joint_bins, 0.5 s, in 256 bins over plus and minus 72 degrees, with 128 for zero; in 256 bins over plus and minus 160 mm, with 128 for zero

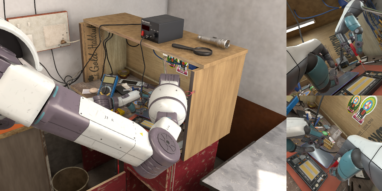R joints 64 25 -56 81 50 -56 11, 800 -3 855, -3 9 -100, 82 56 3, 0, tips 22 44 153, 24 70 155, 9 56 79. L joints 27 21 -26 90 -24 -8 55, 790 97 828, 69 -31 -65, -65 11 -75, 0, tips 24 -45 133, 27 -72 136, 9 -54 92. Torso joints 528. Base. Camera -74 -853 1592, 58 66 -47, 76 -65 3

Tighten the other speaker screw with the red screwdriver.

120 123 133 138 84 108 187 0 128 128 128 128 128 128 128 128 128 128 128 128 128 128 128 128 0 128 128 128 128 128 128 128 128 128 128 128 128 128
